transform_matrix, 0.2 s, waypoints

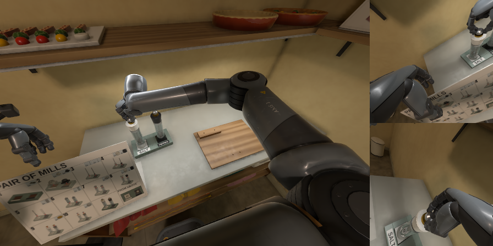R 608 117 260, 0 -1 -100, 73 68 0, 17, tips 16 30 123, 25 64 125, 6 62 124, -13 40 60. L 434 356 337, -34 -9 -94, -90 -26 35, 59, tips 17 -9 124, 27 -85 125, 6 -85 125, -16 -85 121. Base. Head -16 47. Camera 127 -22 683, 66 -19 -73, -28 -96 0
right matrix: -0.680 0.733 0.005 0.608 0.733 0.680 -0.010 0.117 -0.011 -0.004 -1.000 0.260; gripper: 0.017; thumb: 0.016 0.030 0.123; index: 0.025 0.064 0.125; middle: 0.006 0.062 0.124; ring: -0.013 0.040 0.060
left matrix: 0.274 -0.901 -0.338 0.434 -0.962 -0.260 -0.086 0.356 -0.010 0.348 -0.937 0.337; gripper: 0.059; thumb: 0.017 -0.009 0.124; index: 0.027 -0.085 0.125; middle: 0.006 -0.085 0.125; ring: -0.016 -0.085 0.121
base: 0.000 0.000 0.000
head: -0.280 0.820

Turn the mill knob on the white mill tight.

right matrix: -0.323 0.946 0.004 0.607 0.946 0.323 -0.004 0.118 -0.005 0.003 -1.000 0.261; gripper: 0.003; thumb: 0.018 0.041 0.120; index: 0.024 0.057 0.123; middle: 0.006 0.058 0.122; ring: -0.013 0.041 0.058
left matrix: 0.274 -0.901 -0.337 0.433 -0.962 -0.260 -0.086 0.356 -0.010 0.348 -0.938 0.337; gripper: 0.060
